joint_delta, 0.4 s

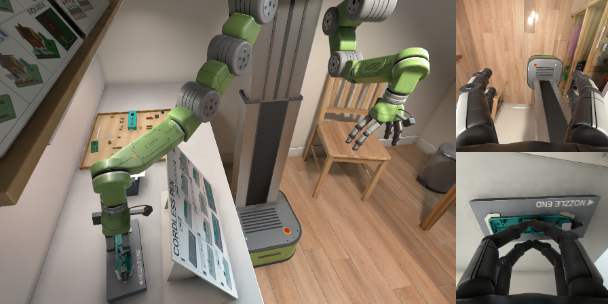R joints 50 38 4 41 151 90 97, 447 -648 59, 6 -13 -99, 99 12 5, 8, tips 19 -13 146, 18 10 147, -18 6 146, -18 -5 146. L joints -5 -58 91 84 111 158 -154, 348 172 252, 0 0 -100, 0 -100 0, 126, tips 18 74 147, 18 -74 147, -18 -74 147, -18 74 147. Torso joints 824. Base. Camera 895 -472 734, -75 21 -63, 23 97 5

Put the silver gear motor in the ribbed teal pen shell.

R500504495496506490501492t500510496i500483492m500486493r500515492 B500500500
